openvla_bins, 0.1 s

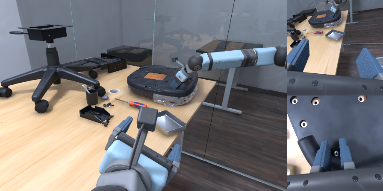R 168 -54 1069, -46 58 67, 63 -32 71, 20. L 10 87 381, 31 -33 89, 86 49 -11, 94. Camera 492, 2 -91 -42

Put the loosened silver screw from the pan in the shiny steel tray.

128 128 128 128 128 128 39 128 128 128 128 128 128 255
